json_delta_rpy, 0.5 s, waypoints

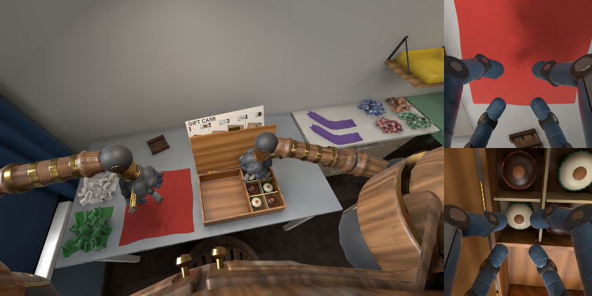R 460 -234 123, 11 2 -99, -69 72 -6, 48, tips 0 -33 178, 35 0 178, 0 35 179, -34 0 179. L 412 231 199, 0 0 -100, -69 72 0, 57, tips 0 38 179, 38 0 179, 0 -39 179, -39 0 179. Base. Camera 105 -14 910, 55 -11 -83, -19 -98 0

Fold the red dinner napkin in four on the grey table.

{"right": {"position": {"x": -29.9, "y": 2.1, "z": 50.2}, "rotation": {"roll": -0.2, "pitch": 1.2, "yaw": 0.0}, "grip": 0.19, "thumb": {"thumb_x": 0.0, "thumb_y": 4.1, "thumb_z": -0.4}, "index": {"index_x": -5.2, "index_y": 0.0, "index_z": -1.0}, "middle": {"middle_x": 0.0, "middle_y": -6.5, "middle_z": -0.9}, "ring": {"ring_x": 5.5, "ring_y": 0.0, "ring_z": -0.9}}, "left": {"position": {"x": -0.1, "y": -0.1, "z": 0.1}, "thumb": {"thumb_x": 0.0, "thumb_y": 0.1, "thumb_z": 0.0}, "index": {"index_x": 0.3, "index_y": 0.3, "index_z": 0.2}, "middle": {"middle_x": 0.1, "middle_y": 0.4, "middle_z": -0.1}, "ring": {"ring_x": -0.4, "ring_y": -0.2, "ring_z": -0.3}}, "base": {"forward": 0.0, "left": -0.1, "turn_left": 0.0}}
